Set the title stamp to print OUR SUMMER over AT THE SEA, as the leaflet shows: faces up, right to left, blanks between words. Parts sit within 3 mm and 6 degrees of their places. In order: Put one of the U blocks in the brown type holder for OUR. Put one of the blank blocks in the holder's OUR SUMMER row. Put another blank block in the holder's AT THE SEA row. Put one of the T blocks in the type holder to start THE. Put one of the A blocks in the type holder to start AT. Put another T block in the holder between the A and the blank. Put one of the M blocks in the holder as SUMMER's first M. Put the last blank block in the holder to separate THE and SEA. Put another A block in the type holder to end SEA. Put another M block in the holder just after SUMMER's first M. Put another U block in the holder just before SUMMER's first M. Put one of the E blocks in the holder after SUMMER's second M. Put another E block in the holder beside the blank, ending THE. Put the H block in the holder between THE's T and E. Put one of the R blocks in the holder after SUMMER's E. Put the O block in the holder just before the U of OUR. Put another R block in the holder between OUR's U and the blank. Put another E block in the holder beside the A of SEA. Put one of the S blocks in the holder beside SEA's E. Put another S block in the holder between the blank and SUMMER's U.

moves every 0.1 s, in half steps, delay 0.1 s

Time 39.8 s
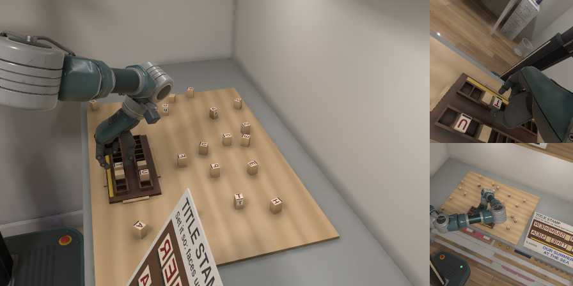C535 R443641435500600500403500475020t515522624i516572626m507543572r490540562l479540558e428560383

R510466473496516500500m500501502r500500502
R520470450494528499500r500500502
R531476426491542500500
R542482405488554501500r500500502
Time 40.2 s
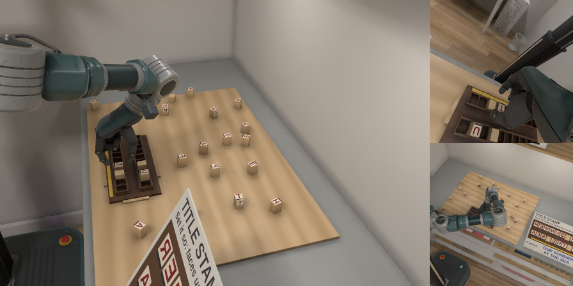C535 R447635427500600497400500490021t515522624i516572626m507544574r490540564l478539559e425558379

R549490392487560500500
R551496389487560502500e474502477
R544504397487556502500e490502490
R538518412489548503500
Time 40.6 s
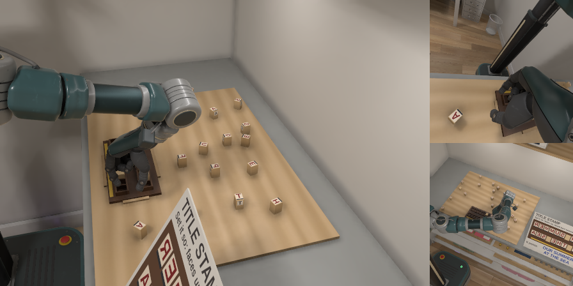C535 R459634400494599489408499539021t515522624i516572626m507544574r490540566l479539559e417559371

R529530434492538502500
R519534456493526501500
R510526478496514500500
R502512492
